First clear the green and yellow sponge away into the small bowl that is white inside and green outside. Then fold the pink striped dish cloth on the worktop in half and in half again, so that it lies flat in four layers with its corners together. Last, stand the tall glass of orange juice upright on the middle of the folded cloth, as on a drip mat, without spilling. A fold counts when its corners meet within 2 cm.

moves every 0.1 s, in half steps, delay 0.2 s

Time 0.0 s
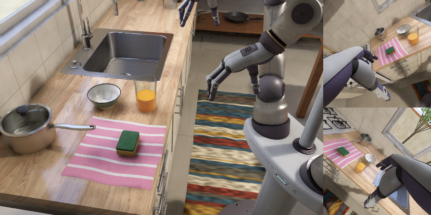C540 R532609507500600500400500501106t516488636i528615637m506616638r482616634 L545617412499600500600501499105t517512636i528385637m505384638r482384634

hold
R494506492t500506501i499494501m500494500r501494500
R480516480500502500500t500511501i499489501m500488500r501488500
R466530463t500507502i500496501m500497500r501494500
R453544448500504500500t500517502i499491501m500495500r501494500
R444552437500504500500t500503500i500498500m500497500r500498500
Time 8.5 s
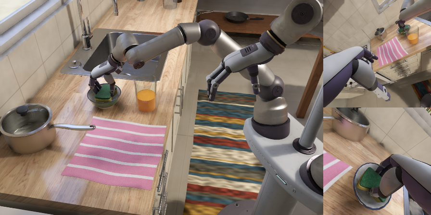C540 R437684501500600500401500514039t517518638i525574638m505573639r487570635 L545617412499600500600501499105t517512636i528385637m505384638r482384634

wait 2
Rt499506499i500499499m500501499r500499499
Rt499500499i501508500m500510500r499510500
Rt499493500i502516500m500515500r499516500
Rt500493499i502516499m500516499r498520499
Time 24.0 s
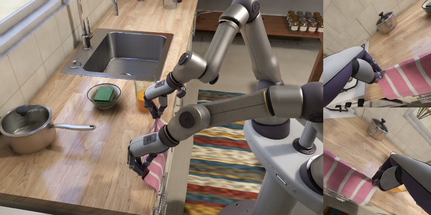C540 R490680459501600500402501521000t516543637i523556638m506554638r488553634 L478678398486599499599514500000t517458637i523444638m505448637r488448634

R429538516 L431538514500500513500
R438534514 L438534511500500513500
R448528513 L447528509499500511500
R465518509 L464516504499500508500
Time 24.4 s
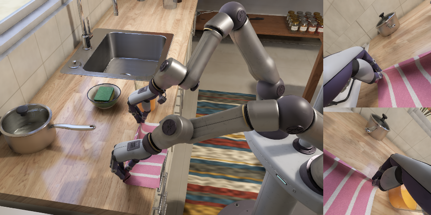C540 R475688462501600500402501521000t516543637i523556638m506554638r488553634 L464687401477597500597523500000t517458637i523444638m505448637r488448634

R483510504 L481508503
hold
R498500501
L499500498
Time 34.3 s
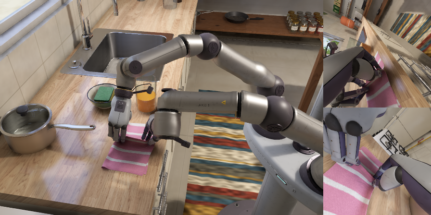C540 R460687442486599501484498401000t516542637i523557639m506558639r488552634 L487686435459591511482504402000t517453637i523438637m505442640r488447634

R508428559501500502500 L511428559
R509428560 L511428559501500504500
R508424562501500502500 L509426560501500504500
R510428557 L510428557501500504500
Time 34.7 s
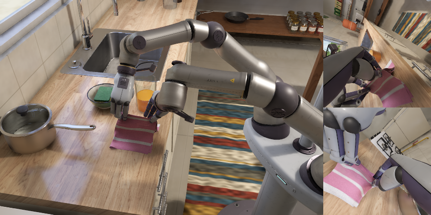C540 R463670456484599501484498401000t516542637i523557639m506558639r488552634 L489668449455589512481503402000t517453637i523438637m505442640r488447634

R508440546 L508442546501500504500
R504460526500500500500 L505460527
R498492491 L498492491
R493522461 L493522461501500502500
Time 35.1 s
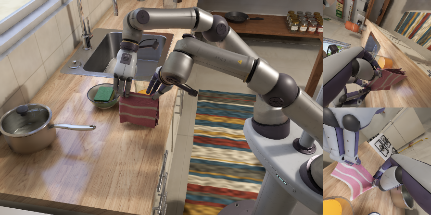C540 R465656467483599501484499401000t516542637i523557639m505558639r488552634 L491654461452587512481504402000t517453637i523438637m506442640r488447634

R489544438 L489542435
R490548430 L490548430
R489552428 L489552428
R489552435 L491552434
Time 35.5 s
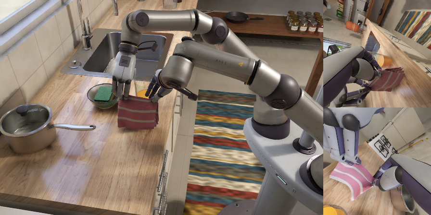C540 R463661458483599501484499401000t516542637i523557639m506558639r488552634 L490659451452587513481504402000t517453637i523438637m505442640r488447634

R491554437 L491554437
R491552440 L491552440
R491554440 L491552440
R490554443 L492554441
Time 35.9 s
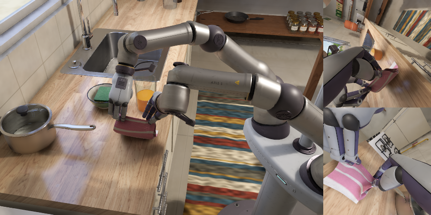C540 R461671445483599501484499401000t516542637i523557639m505558639r488552634 L488670438452587513481504402000t517453637i523438637m505442640r488447634

R492554441 L490554443
R492552444 L492552444
R492546451 L491544450
R494534463 L494534463
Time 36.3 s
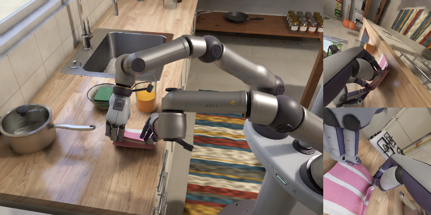C540 R459683432483599501484499401000t516542637i523557639m505558639r488552634 L485681425452587513481504402000t517453637i523438637m506442640r488447634

R496518480 L497520479
R498504494
hold
hold
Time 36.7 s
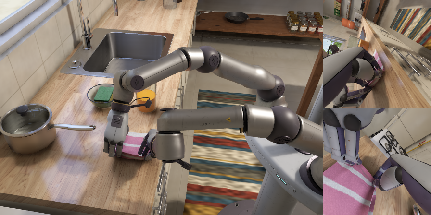C540 R458691424483599501484499401000t516542637i523557639m506558639r488552634 L484689417452587513481504402000t517453637i523438637m505442640r488447634

hold
R498500489t504536483i498478490m500489494r500501500 L498498489
R496496474t502517494i500495498m500504499r499513504 L496496477t502478489i499509496m500507495r499493501
R498492467t500477503i503531504m500534503r497536505 L495494470t500505498i501493500m500491498r498482501
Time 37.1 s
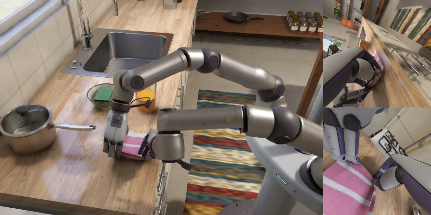C540 R457691424483599501484498401000t516542637i523557639m506558639r488552634 L484689417452587513481504402000t517453637i523438637m506442640r488447634

R501482470t500452500i505554499m500549501r495558500 L499488472t499523499i502482500m500479498r498473501
R512458480t501446499i505552498m500549498r496546498 L506470479t499528500i502480501r498481500
R522434495500504500500t500462495i503529495m500529496 L517450486t499524501m500486499r499491499
R524422513499514498500i501511497r499511497 L531432484t500510500i500495500m500492499r499494499
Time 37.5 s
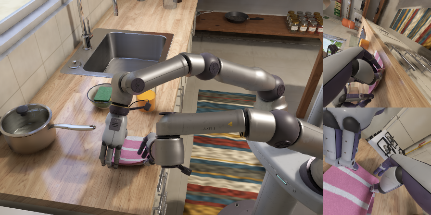C540 R458686417483599501484499401083t517504639i527604640m505604640r483605637 L484686410452587513481504402029t517470637i525423638m506425638r486423635

R522428526499524498500t500494499 L544430475t500502500
R518438537496532498500t500498500 L556438460
R517452541496536498500 L563454444
R512458545497536497500 L563462441
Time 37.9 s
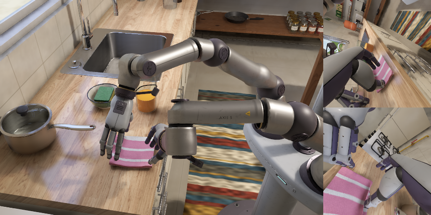C540 R463670422484599502468497405106t517487635i528615637m505616638r482615634 L493671404452587512481503402045t517480637i525418638m506418637r485417634

R511458543497536497500 L558466445
R509460545497536497500 L547474457
R512462545497536497500 L532482470
R513466549497536497500 L515492484
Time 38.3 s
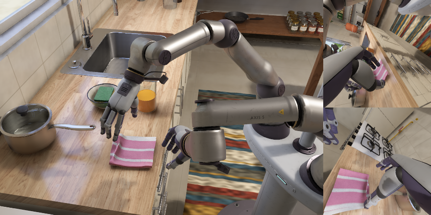C540 R466661431487599504443496418106t517487636i528615637m506616638r482616634 L506664393451586513481504402045t517480637i525418638m505417637r485417634

R513472549499536498500
R511476553497536500500
R514480556496536498500
R514486559497536497500
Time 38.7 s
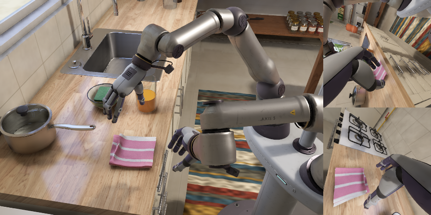C540 R468655441490599505425495434106t517488636i528615637m506616638r482616634 L508663391452587513481504402045t517480637i525418638m506417637r485417634

R515490561497536497500
R516494562497536497500
R518496564497536497500
R516498562497536497500 L500498500
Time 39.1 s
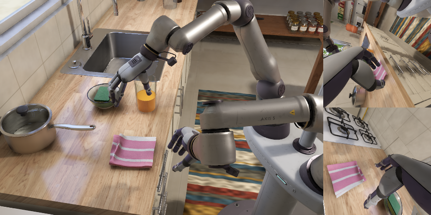C540 R472652454492600504410495457106t517488636i528615637m506616638r482616634 L508663391452587513481504402045t517480637i525418638m506417637r485417634

R516496565497538497500
R516498565497536497500
R516498562496534498500
R516498562497536497500
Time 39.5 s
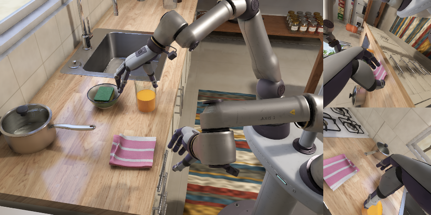C540 R476651468496600503401496483106t517488636i528615637m506616638r482616634 L508663391452587512481504402045t517480637i525418638m506417637r485417634

R516496565497536497500
R516496562497534497500
R517496559497534497500
R512500545497526497500
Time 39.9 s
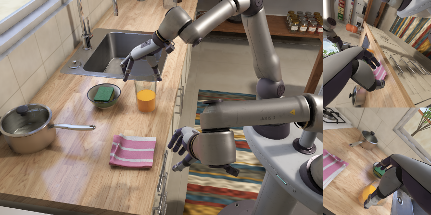C540 R481651484498600501401498514106t517488636i528615637m505616638r482616634 L508663391452587512481504402045t517480637i525418638m506417637r485417634

R509500532499518498500
R503500516
hold
R500500500
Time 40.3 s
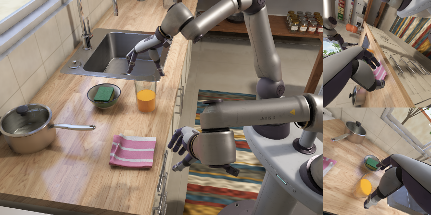C540 R483651491500600500404500528106t517488636i528615637m506616638r482616634 L508663391452587512481504402045t517480637i525418638m505417637r485417634

hold
R499500498t500503501i500498501m500497500r500498500
R495502488t500508501i499492501m500491500r501492500
R490504477498498501500t500512501i499489501m500488500r501489500
R485506461497496503500t500512500i499489500m500488500r501489500
R480508446498494504500t500511500i499490499m500488500r501489500
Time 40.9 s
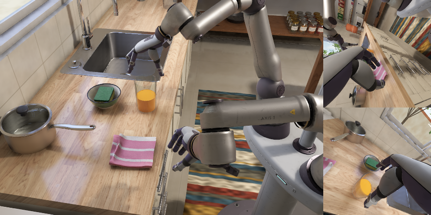C540 R482651490500600500404500528105t517491637i528612638m506613638r483613634 L508663391452587512481504402045t517480637i525418638m506417637r485417634

R477510433497492505500t500511500i499490499m500488500r501489500
R473512428495492504500t500514500i499489500m500488500r501489500
R473512428495494504500t500512500i499488500m500488500r501489500
R473514428497494505500t500511500i499487500m500488500r501489500
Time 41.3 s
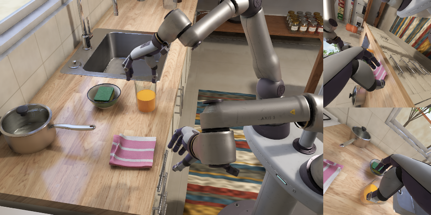C540 R477653477497600497403497523072t517507637i527596638m505595638r484597634 L508663391452587512481504402045t517480637i525418638m505417637r485417634

R473520431497492505500t500509500i499488500m500488500r501488500
R471526433495492504500t500509500i499489500m500493500r501488499
R471536438495494504500t500508500i500495500m500495500r501494499
R472544442t500503500i500496500m500497500r500496500
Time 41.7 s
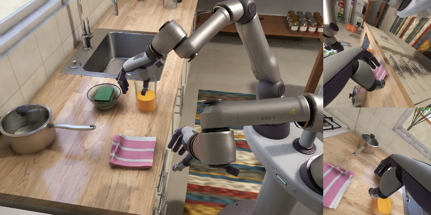C540 R472656463494600495402495519047t517519637i525583638m506582638r485585634 L508663391452587512481504402045t517480637i525418638m506417637r485417634

R473554450498498501500t500499500i500499500m500499500r500498500
R473560460t500506498i500494499m500497499
R477562470500500503500t500502500i500499500m500499500
R479562476t500506499i500497500m500498500
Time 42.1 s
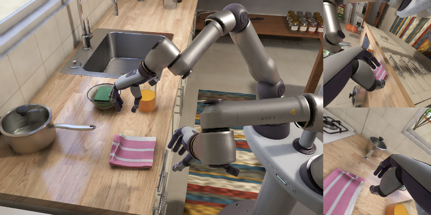C540 R465665450493600493401494516035t517525637i525576638m505577638r486577634 L508663391452587512481504402045t517480637i525418638m505417637r485417634

R484554482t501511498i500495499m500497499
R488542489t500499500i500502500m500501500
R492534494m500501500
R493534495m500502501
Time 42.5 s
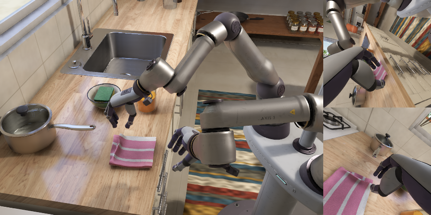C540 R460680444492599493401493515022t517534635i524571637m506574637r486576634 L508663391452587512481504402045t517480637i525418638m505417637r485417634

R495530497
R494530500
R496528501
R496526501
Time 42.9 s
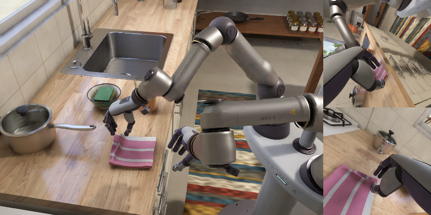C540 R459686444492599493401493515031t517528636i525575638m505576638r486576634 L508663391452587512481504402045t517480637i525418638m506417637r485417634

R498514501
R500504500
hold
hold
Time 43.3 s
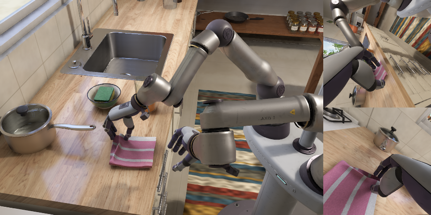C540 R458691444492599493401493515032t517528636i525576638m506576638r486576634 L508663391452587512481504402045t517480637i525418638m506417637r485417634

Rt500504500i500496500m500495500r500495500
hold
Rt500504500i500496500m500495500r500495500
Rt500503500i500496500m500495500r500495500
Rt500503500i500496500m500495500r500495500
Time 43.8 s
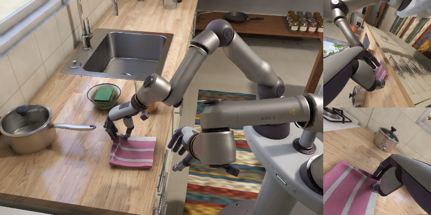C540 R458691444492599493401493515025t517531636i524572638m506572638r486572634 L508663391452587512481504402045t517480637i525418638m505417637r485417634

Ri500496500m500495500r500495500
Rt499503500i500496500m500495500r500495500
Rt499503500i500496500m500495500r500495500
Rt500503500i500496500m500495500r500495500
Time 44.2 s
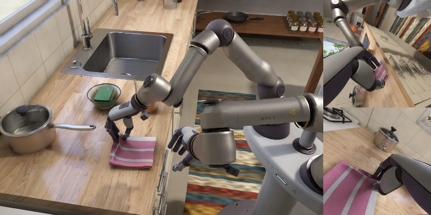C540 R458691444492599493401493515016t517534636i524567638m506565638r487566634 L508663391452587512481504402045t517480637i525418638m505417637r485417634

Rt500504500i500496500m500495500r500495500
Rt500504500i500496500m500495500r500495500
Rt500504500i500495500m500495500r500495500
Rt500504500i500495500m500495500r500495500
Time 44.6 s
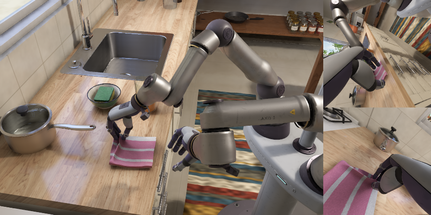C540 R458691444492599493401493515006t517539637i523562638m506559638r487559634 L508663391452587512481504402045t517480637i525418638m505417637r485417634

Rt500504500i500495500m500495500r500495500
Rt500504500i500495500m500496500
Rt500505500i500495499
Rt500506500i500495499r500499500
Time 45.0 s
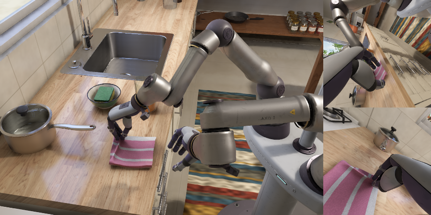C540 R458691444492599493401493515000t517541637i523557638m505554639r488554634 L508663391452587512481504402045t517480637i525418638m506417637r485417634

Rt500503499i500498499
Rt502516494i499490496m500494496
Rt503529487i499482492m500490494
Rt505538481i498477489m500487492
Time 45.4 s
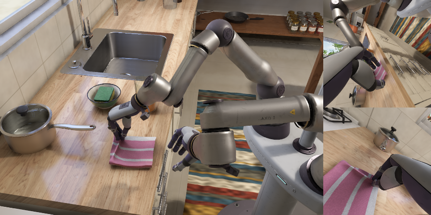C540 R458691444492599493401493515000t516541638i523555638m505554639r488553634 L508663391452587512481504402045t517480637i525418638m505417637r485417634

hold
R497500500t505537482m500488493
R490500498
R486498496
R486498496
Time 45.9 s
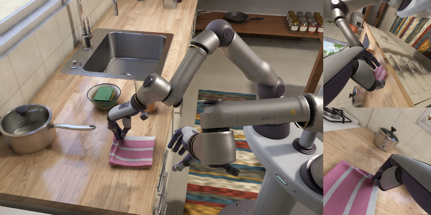C540 R458691444492599493401493515000t516543637i523555638m505554638r488553634 L508663391452587512481504402045t517480637i525418638m505417637r485417634

R490498498
hold
hold
hold
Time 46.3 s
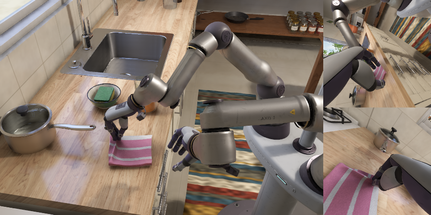C540 R455691443492599493401493515000t516543637i523555638m505554638r488553634 L508663391452587512481504402045t517480637i525418638m505417637r485417634

R491500502t504530487i499485493m500494496r500505502
R485500505t500498501i501514504m500521504r498526506
R482500507t500462502i504543503m500546503r496550504
R482498507t499448500i505556499m500557499r495550500
R484496509t501449497i504545496m500542496
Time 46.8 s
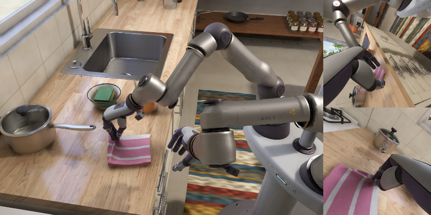C540 R454691444492599493401493515000t516544637i523557639m506557639r487560636 L508663391452587512481504402045t517480637i525418638m506417637r485417634

R487488509t501472495i502524495m500520496
R493474511i501508498m500507498r499510497
R500458513t500496499
R507444518
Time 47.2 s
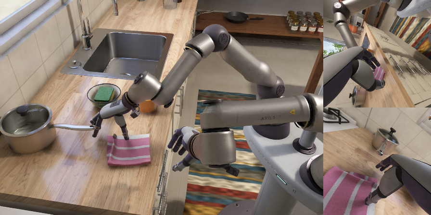C540 R450690445492599493401493515105t517491637i528613638m506613638r483609637 L508663391452587512481504402045t517480637i525418638m506417637r485417634

R511434522
R518428527500502497500
R522430529502504496500
R522430531503504497500
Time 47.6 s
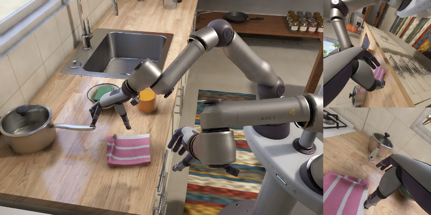C540 R452676450492599493401493516106t517487636i528615637m505615638r482616634 L508663391452587512481504402045t517480637i525418638m505417637r485417634

R523434533503504497500
R528438536502506496500
R531444542503506495500
R536454551505506496500
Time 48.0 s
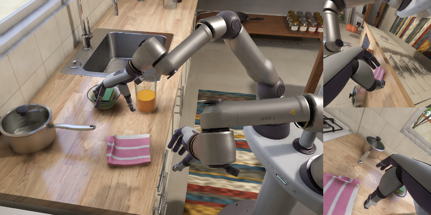C540 R456662456493600494402494518106t517487636i528615637m505615638r482616634 L508663391452587512481504402045t517480637i525418638m506417637r485417634

R540464556503504497500
R544476560502504496500
R545488562503504495500
R546494563505506496500
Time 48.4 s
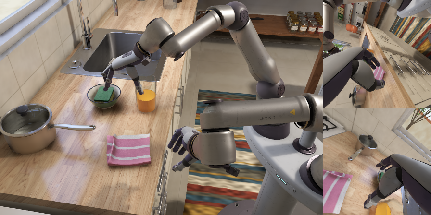C540 R465651469496600497403497523106t517487636i528615637m506615638r482616634 L508663391452587513481504402045t517480637i525418638m506417637r485417634

R543498563503506497500
R541500557
R537498553502502496500
R528498539
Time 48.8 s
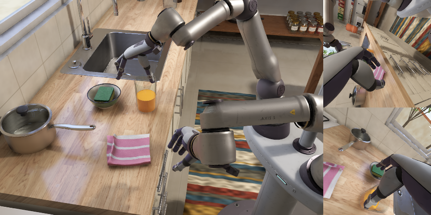C540 R475650482498600499404498526106t517487636i528615637m506615638r482616634 L508663391452587513481504402045t517480637i525418638m505417637r485417634

R519500526502502499500
R509500513
hold
hold
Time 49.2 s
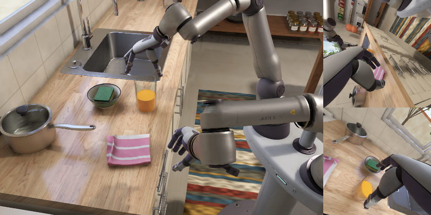C540 R481650490499600500404499528106t517487636i528615637m506615638r482616634 L508663391452587512481504402045t517480637i525418638m505417637r485417634

R500500500
R500502500
R501514504
R502528506502502499500
R502538506
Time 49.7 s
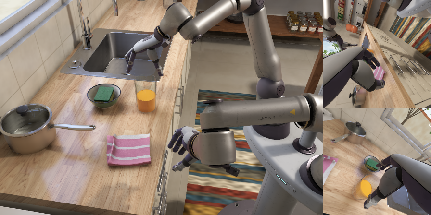C540 R481650490499600500404500528106t517487636i528615637m506615638r482616634 L508663391452587512481504402045t517480637i525418638m505417637r485417634

R500546503
R500546503
R500546500
R500540500
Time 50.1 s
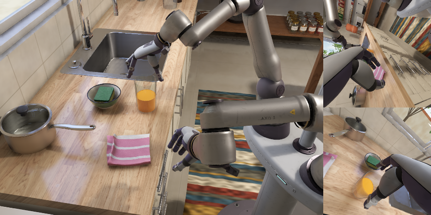C540 R482659491500600500404500528106t517487636i528615637m506615638r482616634 L508663391452587512481504402045t517480637i525418638m505417637r485417634

R500532500
R500518500
hold
hold
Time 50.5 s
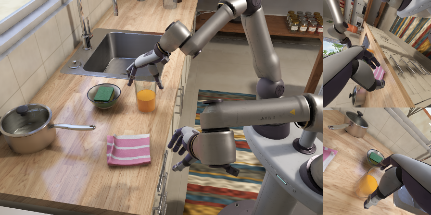C540 R482667491500600500404500528106t517487636i528615637m505615638r482616634 L508663391452587512481504402045t517480637i525418638m505417637r485417634

hold
Rt500505501i499495501m500494500r500494500
Rt500511501i499489501m500488500r501489500
Rt500511501i499487500m500488500r501489499
Rt500513500i499489500m500488500r501490499
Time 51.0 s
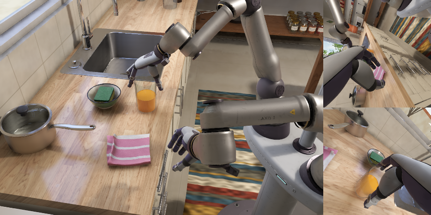C540 R482668491500600500404500528106t517490636i528612638m505612638r483613634 L508663391452587512481504402045t517480637i525418638m505417637r485417634

Rt500512500i499490500m500488500r501489500
Rt500512500i499488500m500488500r501488500
Rt500506500i500498500m500498500r500495500
Rt500521500i499491500m500495499
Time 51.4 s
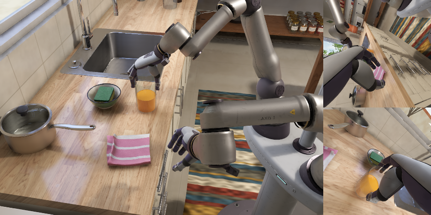C540 R482668491500600500404500528081t517502637i527599638m505600638r484599634 L508663391452587512481504402045t517480637i525418638m505417637r485417634

Rt501536497i499485500m500492499
Rt501540496i499481500m500489499
R500492500t502539495i498479499m500486499r500499500
R500478500i498478499r500498500
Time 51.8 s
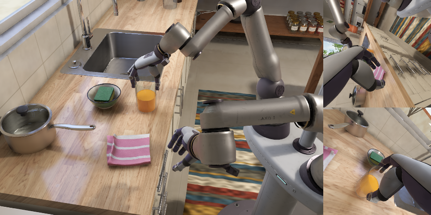C540 R482668491500600500404500528079t517504637i527598638m506601638r484596634 L508663391452587512481504402045t517480637i525418638m506417637r485417634

R500456497m500485498
R499440493500498500500
R495438478500494500500
R490446458498492501500
